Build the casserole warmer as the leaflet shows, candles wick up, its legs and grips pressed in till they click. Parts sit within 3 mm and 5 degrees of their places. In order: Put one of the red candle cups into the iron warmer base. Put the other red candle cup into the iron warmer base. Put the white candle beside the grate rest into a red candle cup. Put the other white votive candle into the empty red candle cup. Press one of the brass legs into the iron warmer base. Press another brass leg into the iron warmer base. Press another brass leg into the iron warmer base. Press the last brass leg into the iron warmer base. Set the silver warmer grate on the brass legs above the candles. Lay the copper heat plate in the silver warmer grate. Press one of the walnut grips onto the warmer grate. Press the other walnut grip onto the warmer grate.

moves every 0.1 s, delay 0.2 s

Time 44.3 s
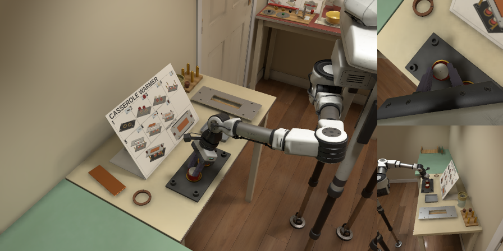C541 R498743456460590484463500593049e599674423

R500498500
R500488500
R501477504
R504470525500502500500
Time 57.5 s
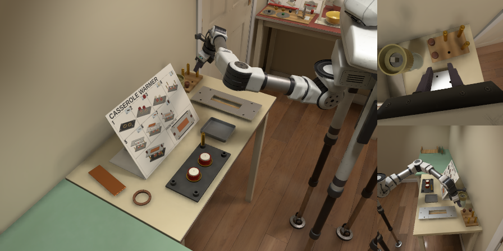C541 R504723615464590523555500584036e538666508

R499513547
R498511534
R498508518
R498504506
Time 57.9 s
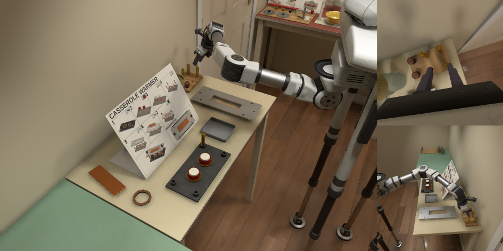C541 R504728633465590525558500581036e539671528

hold
R500500500500501500500
R500500500
hold
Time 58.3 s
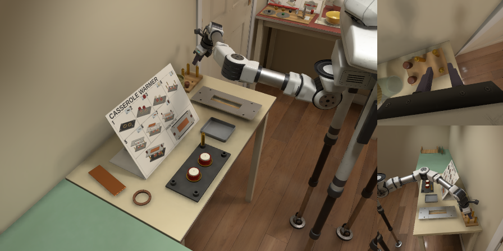C541 R503729633464590525559500581036e539672529

R500502499
R500507499
R499514500
R499521500
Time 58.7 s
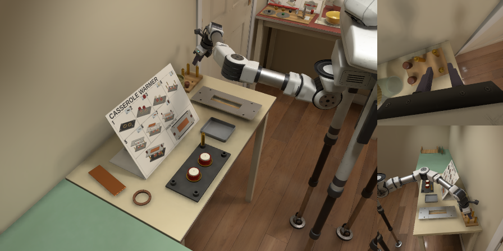C541 R503731633465590526559500581036e539672529

R500524500
R500521500
R500516500
R500511500
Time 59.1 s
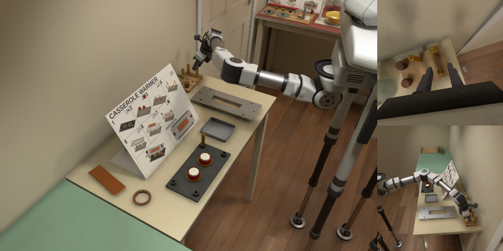C541 R503739633465590525559500581036e539677530

R500508500
R500505500
hold
hold
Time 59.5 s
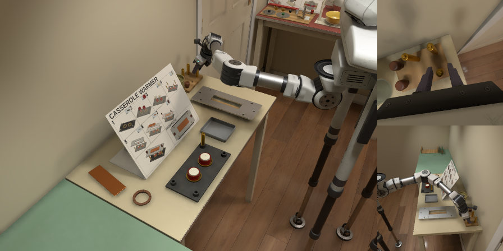C541 R503743633464590526559500581036e538679530

R500499500500500500464
hold
hold
hold
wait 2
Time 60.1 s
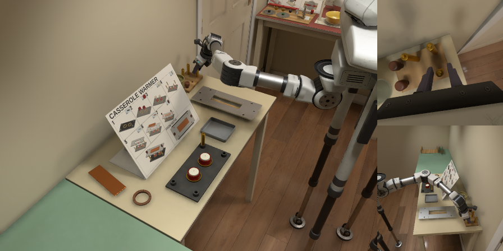C541 R503743633464590526559500581016e538679530

hold
R500494500
R501483500
R505472488
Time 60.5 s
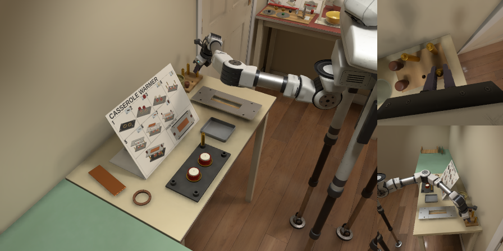C541 R503741633465590525559500581015e538678530

R511465469
R510466451
R505473441500499499500
R499480436499496499500
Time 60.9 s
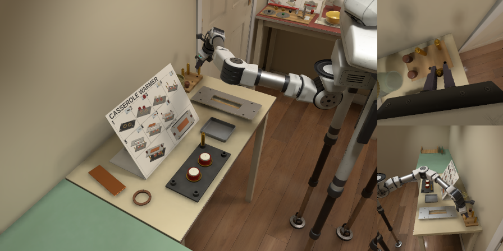C541 R507727619464590526559500581015e538670517

R496485434499494499500
R493488433499492500500
R491490432499490500500
R490493432499489500500
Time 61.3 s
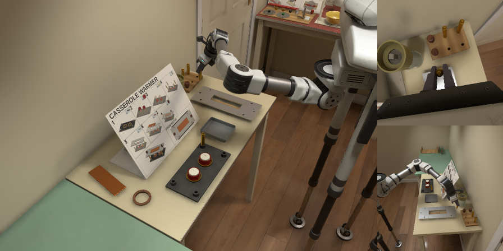C541 R505721591462590522551500586015e540664492

R489495432500489499500
R488496432500489499500
R488496432500489500500
R488498433500489500500
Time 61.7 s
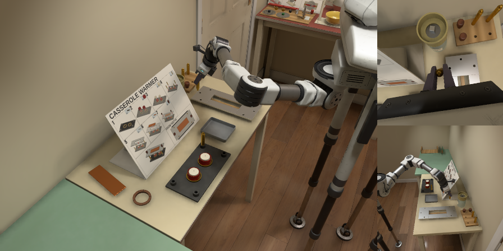C541 R501718562459590516536500593015e549661469

R487499433500489500500
R486500433499489500500
R486501434499490500500
R487502434500490500500
